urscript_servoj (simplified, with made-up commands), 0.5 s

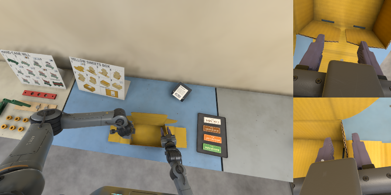R joints -36 2 -15 97 4 -7 -7, 321 -116 69, 79 19 -58, 24 -97 0, 36. L joints 45 34 -96 104 -65 -43 63, 276 129 93, 0 -1 -100, -100 -2 0, 63. Torso joints 717. Base. Camera 216 6 944, 36 4 -93, 10 -99 0
right: servoj([-0.6293, 0.0280, -0.2684, 1.6927, 0.0731, -0.1186, -0.1173])
right: rq_move(156)
left: servoj([0.7906, 0.5924, -1.6691, 1.8129, -1.1292, -0.7434, 1.1005])
left: rq_move(83)
set_torso([0.717])
set_base([0.000, 0.000, 0.0000])

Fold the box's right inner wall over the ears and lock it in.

right: servoj([-0.7139, -0.0133, -0.2022, 2.0362, 0.1927, -0.7901, -0.1510])
right: rq_move(254)
left: servoj([0.7869, 0.5903, -1.6719, 1.8052, -1.1205, -0.7449, 1.0939])
left: rq_move(84)
set_base([0.000, 0.000, -0.0001])
